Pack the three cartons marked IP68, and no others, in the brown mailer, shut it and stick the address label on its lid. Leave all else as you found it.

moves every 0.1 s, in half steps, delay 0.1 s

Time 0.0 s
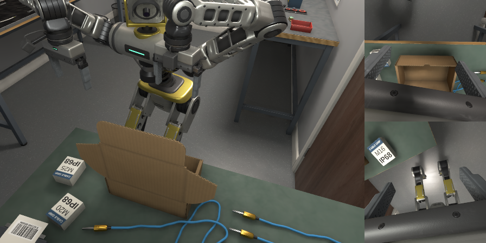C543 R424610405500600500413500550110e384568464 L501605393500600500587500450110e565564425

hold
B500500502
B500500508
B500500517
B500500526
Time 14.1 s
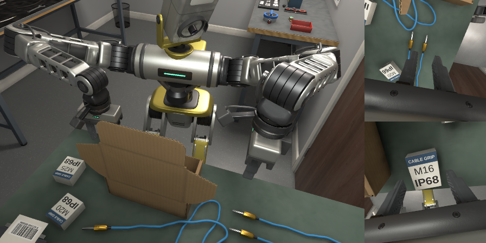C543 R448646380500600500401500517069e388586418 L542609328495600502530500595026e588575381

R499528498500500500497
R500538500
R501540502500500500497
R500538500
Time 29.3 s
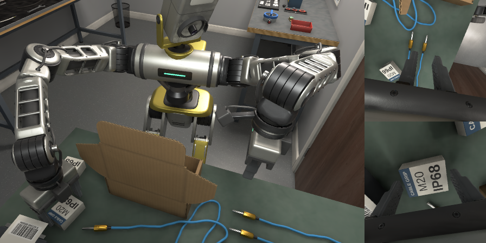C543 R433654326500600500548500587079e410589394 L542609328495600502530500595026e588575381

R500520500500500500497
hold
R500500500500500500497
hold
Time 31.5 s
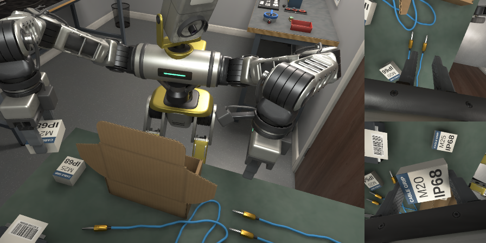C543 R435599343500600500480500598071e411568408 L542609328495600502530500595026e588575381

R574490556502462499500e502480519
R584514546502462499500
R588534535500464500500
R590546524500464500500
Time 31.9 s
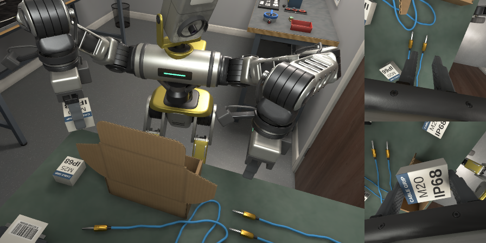C543 R449597354500600500456500590071e411565410 L542609328495600502530500595026e588575381

R587554513502462499500
R584558503502462499500
R582562494502464499500e542514462
R581564487500464500500e548516460
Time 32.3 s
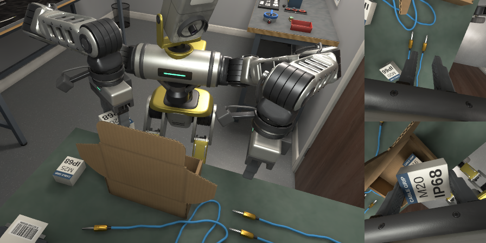C543 R468609357500600500432500574071e416567405 L542609328495600502530500595026e588575381

R579564481500462500500e552522456
R577564475499462498500e555530457
R574562468499464498500e561536457
R570558466500466500500e563538461
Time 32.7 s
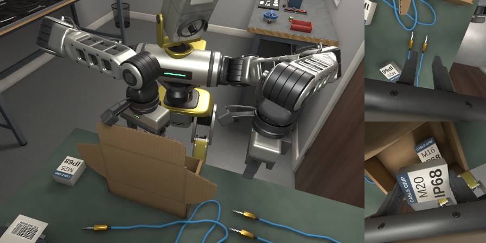C543 R486623353500600500414500552071e428572395 L542609328495600502530500595026e588575381

R558548470500470500500e555532470
R541538475499478498500
R520520487499488498500
R506506495
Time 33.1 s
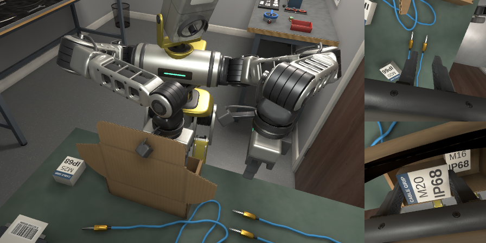C543 R499634346500600500405500532071e440579388 L542609328495600502530500595026e588575381

hold
hold
R498516501
R498538501
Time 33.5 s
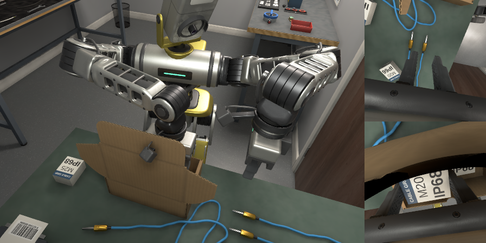C543 R499635345500600500405500530071e441580388 L542609328495600502530500595026e588575381

R500558500
R500570500
R500568500
R499556498
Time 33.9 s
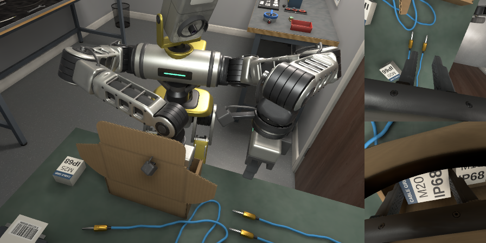C543 R499648346500600500405500530071e440585385 L542609328495600502530500595026e588575381

R500542500
R498532501500500500511
R500518500
R500504500
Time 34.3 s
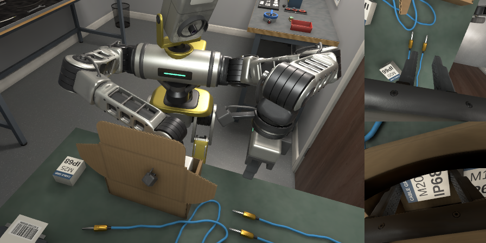C543 R499657346500600500405500530082e439589384 L542609328495600502530500595026e588575381

hold
R500496500
R500476500e502484506
R500452500e503474510
R500428500e504466515
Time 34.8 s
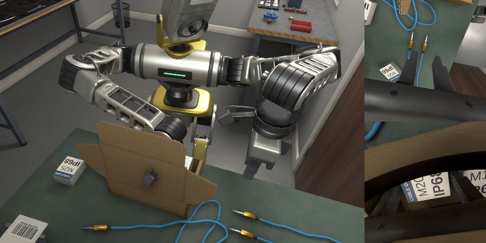C543 R499655345500600500405500530082e439588384 L542610328495600502530500595026e588575381

R494414502500500500497
R469422512
R438442521500500500497
R415466528
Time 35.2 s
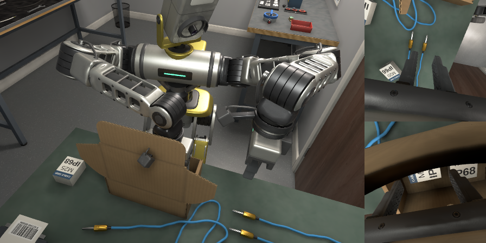C543 R496638347500600500405500530079e437581388 L542609328495600502530500595026e588575381

R408482534503498500497
R406490538e410490540
R404492540500498500497e410494548
R403496538500498500500e414502552
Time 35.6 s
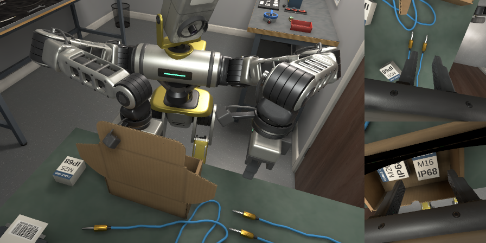C543 R477633354500600500404500529073e418577395 L542609328495600502530500595026e588575381

R402500537501498502500
R401504532501498502500
R401512527
R403522513501498502500e438528551
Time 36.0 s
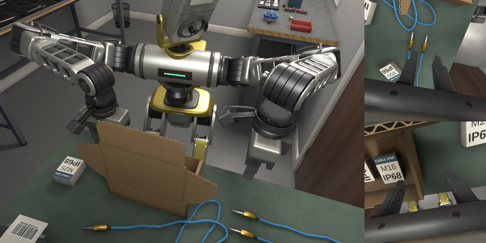C543 R456633362500600500404500528070e400580408 L542609328495600502530500595026e588575381

R405532498e449530542
R411540481500498500500e462532530
R421544471
R440538469
